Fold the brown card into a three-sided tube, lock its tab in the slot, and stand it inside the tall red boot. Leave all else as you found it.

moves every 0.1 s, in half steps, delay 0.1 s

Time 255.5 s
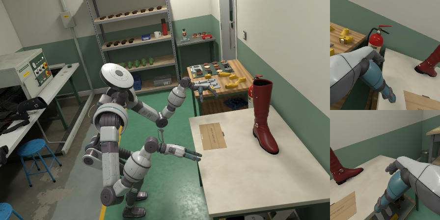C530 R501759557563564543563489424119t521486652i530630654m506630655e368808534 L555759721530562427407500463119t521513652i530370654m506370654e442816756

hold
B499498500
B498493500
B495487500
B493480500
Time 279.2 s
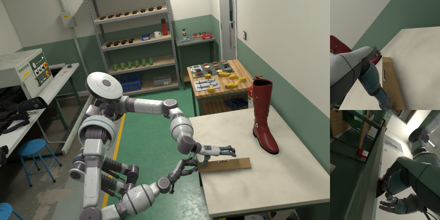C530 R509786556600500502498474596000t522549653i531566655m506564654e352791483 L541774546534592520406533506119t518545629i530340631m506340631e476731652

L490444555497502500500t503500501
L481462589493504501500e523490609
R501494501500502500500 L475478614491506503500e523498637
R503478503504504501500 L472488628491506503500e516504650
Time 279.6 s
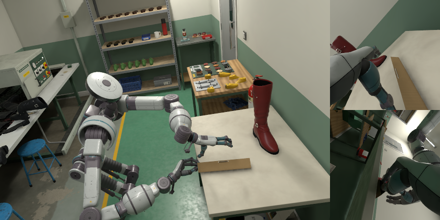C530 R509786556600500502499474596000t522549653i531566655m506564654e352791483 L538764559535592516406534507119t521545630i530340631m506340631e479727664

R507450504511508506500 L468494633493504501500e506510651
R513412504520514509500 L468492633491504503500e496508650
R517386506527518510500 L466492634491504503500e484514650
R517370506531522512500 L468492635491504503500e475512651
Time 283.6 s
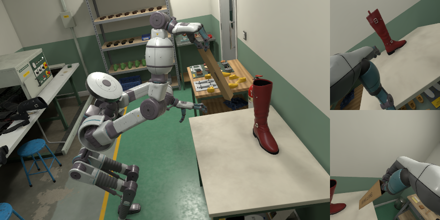C530 R536599557545589492575458449000t522549653i531566655m506564654e461668550 L516758651533594493407534512119t521545630i530340631m506340631e446731771

hold
B503500502
B514500509
B528499520
B543499530
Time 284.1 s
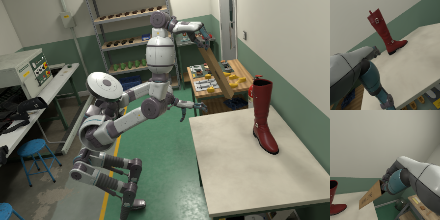C530 R538598560546589493575457450000t522549653i531566655m506564654e463668551 L518757653534594493407535511119t521545630i530340631m506340631e447731771

B554499537
B561499542
B563499544
B560499543
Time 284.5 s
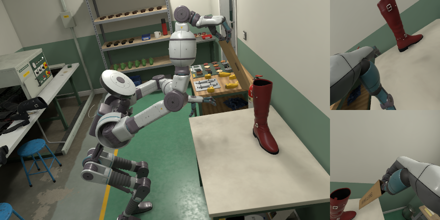C530 R571600582545589498581458459000t522549653i531566655m506564654e491668563 L539758672534594497406534500119t521545630i530340631m506340631e453731781

B554499538
B544499531
B532499522
Ri498481492 B517500512
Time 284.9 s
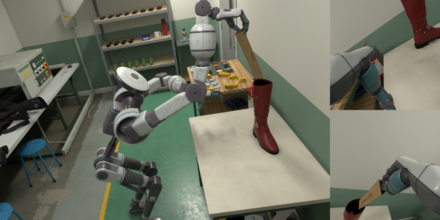C530 R597600607545589502585458467000t522549653i531566655m506564654e521668580 L556759693534594500406534491119t521545630i530340631m506340631e459731793

hold
hold
hold
hold
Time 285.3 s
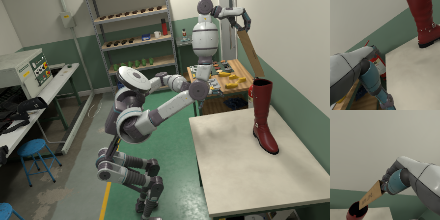C530 R597599609546589503585458468000t522549653i531565655m506564654e527668584 L556757695534594501407534489119t521545630i530340631m506340631e460731795

hold
hold
hold
hold
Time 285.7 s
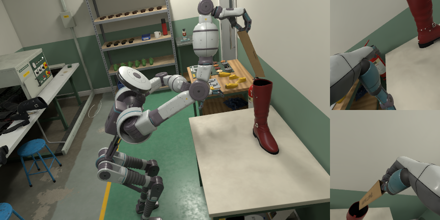C530 R599600609545589503585458468000t522549653i531565655m506564654e527668584 L557758695534594501407534489119t521545630i530340631m506340631e460731795

hold
hold
R506512500
R506524500501502501500
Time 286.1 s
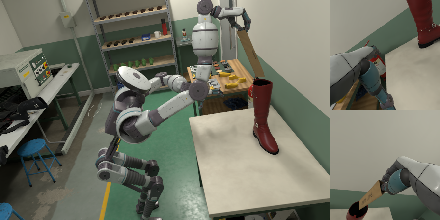C530 R598599609546589503585458468000t522549653i531565655m506564654e527668584 L556758695534594501407534489119t521545630i530340631m506340631e460731795

R513540499501506504500
R524550499501506507500
R542558500503508511500
R555560502501508516500
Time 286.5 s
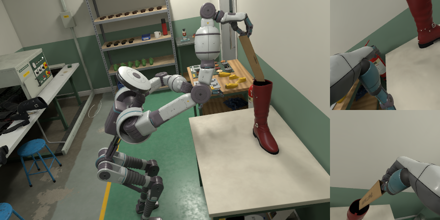C530 R601608609543590503585461465000t522549653i531565655m506564654e529674583 L556758695534594501407534489119t521545630i530340631m506340631e460731795

R561564505500508520500
R559562506498508518500
R555564505500508517500
R551566503500508517500
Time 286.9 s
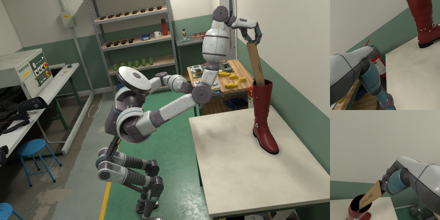C530 R613621610530595500587472460000t522549653i531565655m506564654e530676586 L557758695534594501407534489119t521545630i530340631m506340631e460731795

R548572500500510514500
R545574500500510514500
R541576502500508514500
R535574502498508513500
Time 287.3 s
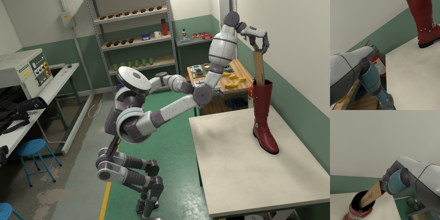C530 R623636610519598499587483454000t522549653i531565655m506564654e532680589 L557758695534594501407534489119t521545630i530340631m506340631e460731795

R530578502497510511500
R525578500498510510500e513538496
R520574497500508508500e513536485
R513564496500506506500e507528459
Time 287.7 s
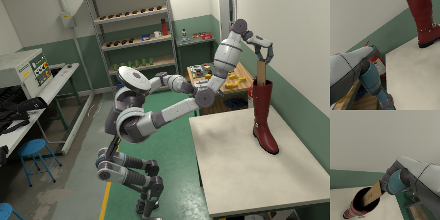C530 R628652610511599497585489448000t522549653i531565655m506564654e534686590 L557758695534594501407534489119t521545630i530340631m506340631e460731795

R509558497500504503500e505520445
R504554496500504503500e501516441
R501554499e501520446
R500554500e505528459
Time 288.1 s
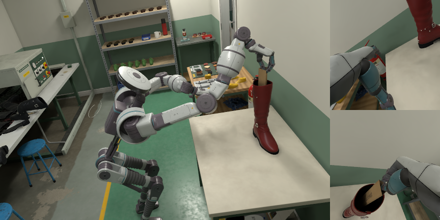C530 R630665610508600496583491446000t522549653i531565655m506565654e535692581 L557758695534594501407534489119t521545630i530340631m506340631e460731795

R500548500e505532470
R500534500e504520482
R500516500
hold
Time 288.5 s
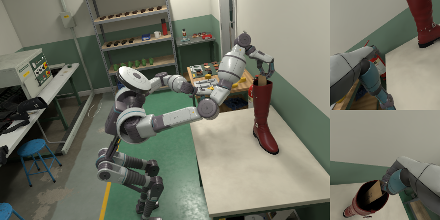C530 R630674610508600496583491446000t522549653i531565655m506565654e536698574 L557758695534594501407534489119t521545630i530340631m506340631e460732795

hold
hold
hold
R501504499
R500506500
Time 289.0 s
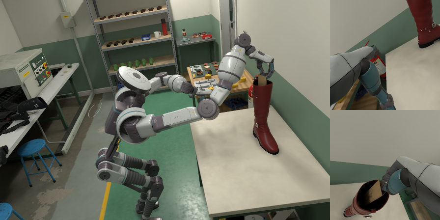C530 R630674610508600497584491446000t522549653i531565655m506565654e536698574 L557758695534594501407534489119t521545630i530340631m506340631e460731795

R500510500
R500510500
R500510497
R500508497
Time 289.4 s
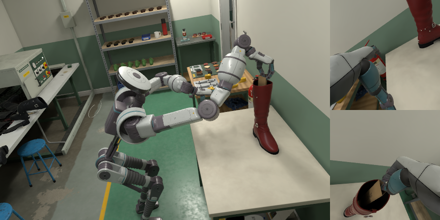C530 R630675610508600497584491446000t522549653i531565655m506565654e536699573 L557758695534594501407534489119t521545630i530340631m506340631e460731795

R500510500
R500510500
R500510500
R500510500
